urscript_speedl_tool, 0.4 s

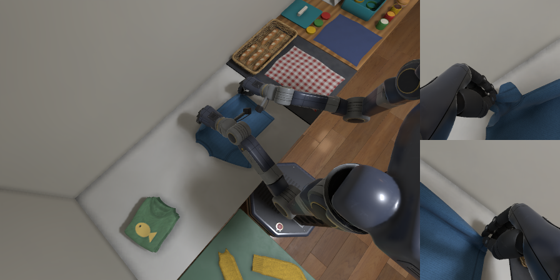R 125 886 580, -28 92 27, -67 -39 63, 0, tips 17 46 122, 23 56 127, 3 52 124, -12 48 122, -27 50 110. L -47 838 423, -28 92 27, 67 39 -63, 0, tips 18 -52 120, 21 -60 127, 4 -48 122, -12 -49 122, -28 -51 109. Base. Camera 930, -4 94 35, 100 4 0

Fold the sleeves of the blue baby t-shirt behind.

speedl(in_tool([-0.001, -0.027, -0.004, -0.14, 0.01, 0.00]), a=5) # right
rq_move(255) # right
set_thumb([0.000, 0.000, 0.000]) # right
set_index([0.000, 0.000, 0.000]) # right
set_middle([0.000, 0.000, 0.000]) # right
set_ring([0.000, 0.000, 0.000]) # right
set_little([0.000, 0.000, 0.000]) # right
speedl(in_tool([-0.003, 0.081, 0.001, 0.12, -0.01, 0.00]), a=5) # left
rq_move(255) # left
set_thumb([0.000, 0.000, 0.000]) # left
set_index([0.000, 0.000, 0.000]) # left
set_middle([0.000, 0.000, 0.000]) # left
set_ring([0.000, 0.000, 0.000]) # left
set_little([0.000, 0.000, 0.000]) # left
set_base([0.000, 0.000, 0.000])
